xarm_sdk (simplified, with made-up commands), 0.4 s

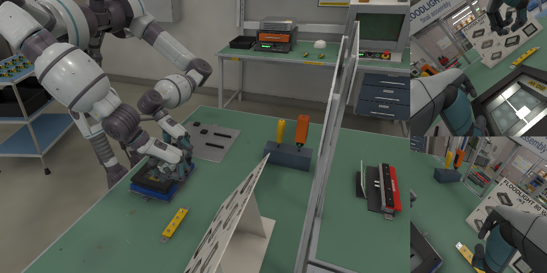R 728 -423 947, 0 1 -100, 93 38 0, 4, tips 24 41 133, 27 76 135, 9 54 93. L 609 -201 870, 18 -1 -98, -98 5 -18, 32, tips 24 -22 136, 24 -95 139, 9 -54 93. Base. Camera 1210 -995 1550, -44 73 -51, 87 50 -3
right.set_servo_cartesian([728.4, -422.9, 947.4, 179.8, -0.3, 112.3])
right.set_gripper_position(28)
right.move_thumb(24.2, 40.8, 133.4)
right.move_index(26.7, 75.8, 135.2)
right.move_middle(8.7, 54.4, 92.6)
left.set_servo_cartesian([608.8, -200.9, 870.5, -169.5, -0.3, -93.1])
left.set_gripper_position(225)
left.move_thumb(24.3, -22.4, 135.9)
left.move_index(23.6, -94.8, 138.5)
left.move_middle(8.5, -53.8, 92.6)
base.move(0.0, 0.0, 0.0)

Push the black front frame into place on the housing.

right.set_servo_cartesian([728.6, -422.8, 947.5, 179.8, -0.2, 112.3])
right.move_thumb(23.9, 41.4, 133.4)
right.move_index(26.7, 75.9, 135.2)
right.move_middle(8.7, 53.9, 92.9)
left.set_servo_cartesian([608.4, -197.8, 868.5, -169.4, -0.2, -93.2])
left.set_gripper_position(240)
left.move_thumb(22.3, -20.3, 136.8)
left.move_index(23.4, -94.7, 138.5)
left.move_middle(8.6, -54.5, 92.2)
base.move(-0.1, 0.0, 0.0)
